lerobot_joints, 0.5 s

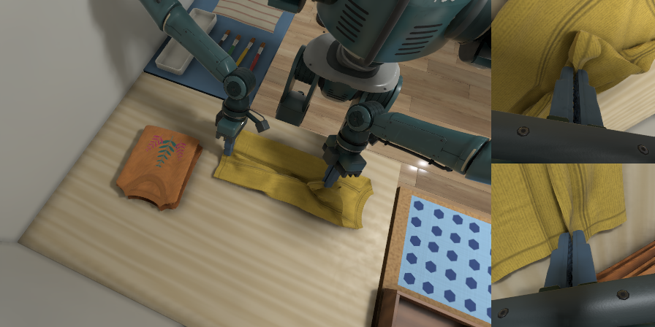R joints 82 67 -119 136 -147 64 -3, 360 -246 33, 43 0 -90, 90 0 43, 2. L joints 93 13 -124 127 -134 78 70, 344 45 41, 46 2 -89, 74 55 39, 3. Torso joints 396. Base. Camera 628 -90 684, -35 -13 -93, -39 92 1
{"right_j1.pos": 82.3, "right_j2.pos": 66.9, "right_j3.pos": -119.1, "right_j4.pos": 135.5, "right_j5.pos": -147.0, "right_j6.pos": 63.7, "right_j7.pos": -3.0, "right_grip.pos": 2, "left_j1.pos": 92.6, "left_j2.pos": 12.6, "left_j3.pos": -124.3, "left_j4.pos": 126.7, "left_j5.pos": -133.5, "left_j6.pos": 77.7, "left_j7.pos": 70.3, "left_grip.pos": 3, "t1.pos": 395.9, "forward.pos": 0.0, "left.pos": 0.0, "turn_left.pos": 0.0}

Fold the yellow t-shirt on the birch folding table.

{"right_j1.pos": 82.3, "right_j2.pos": 66.4, "right_j3.pos": -120.1, "right_j4.pos": 135.4, "right_j5.pos": -148.4, "right_j6.pos": 63.7, "right_j7.pos": -2.0, "right_grip.pos": 2, "left_j1.pos": 91.6, "left_j2.pos": 12.6, "left_j3.pos": -124.9, "left_j4.pos": 126.5, "left_j5.pos": -135.2, "left_j6.pos": 77.8, "left_j7.pos": 71.5, "left_grip.pos": 0, "t1.pos": 396.4, "forward.pos": -0.2, "left.pos": 0.1, "turn_left.pos": 0.0}
